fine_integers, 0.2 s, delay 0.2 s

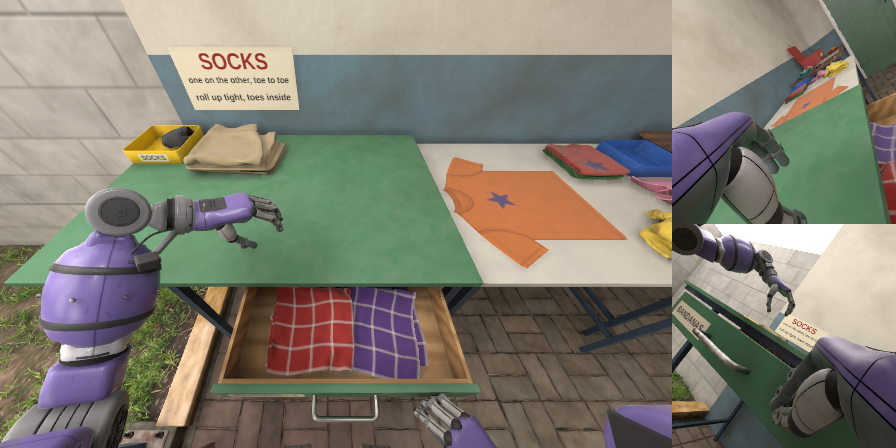R 190 -164 733, 54 41 -74, 58 45 68, 0, tips 14 42 123, 22 51 126, 4 50 125, -12 48 120. L 475 152 913, 19 -36 -91, -42 81 -41, 51, tips 15 -14 125, 21 -80 125, 4 -80 126, -13 -80 122. Base. Head 0 48. Camera 174 0 1282, 67 0 -74, 0 -100 0
19014,-16377,73282,11738,23822,9265,0,1448,4189,12331,2160,5132,12573,432,4955,12544,-1200,4758,12046,47515,15178,91350,-7078,28897,-6218,5141,1456,-1380,12488,2084,-8043,12547,418,-8000,12565,-1279,-8039,12157,0,0,0,-8,8373

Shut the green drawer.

22990,-16203,73199,12571,23062,9160,0,1463,4324,12243,2087,4927,12498,440,4879,12509,-1280,5077,12180,47557,15186,91328,-7080,28900,-6217,5141,1472,-1422,12487,2081,-8062,12548,421,-8010,12564,-1275,-7971,12161,-3,3,0,-8,8346
